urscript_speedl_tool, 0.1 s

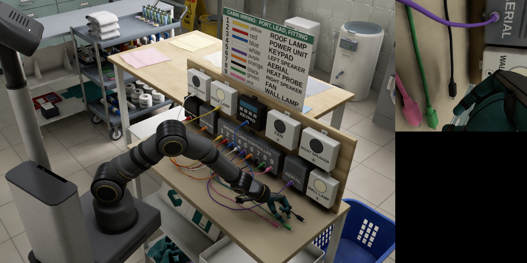R 296 1013 962, 45 73 -52, 76 0 65, 8, tips 13 25 104, 13 54 105, 6 37 62. Base. Camera 1054, 0 56 83, 100 1 0

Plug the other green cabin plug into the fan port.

speedl(in_tool([0.032, 0.017, 0.051, 0.00, 0.12, -0.01]), a=5)
rq_move(231)
set_thumb([0.000, 0.000, 0.000])
set_index([0.000, 0.000, 0.000])
set_middle([0.000, 0.000, 0.000])
set_base([0.000, 0.000, 0.00])
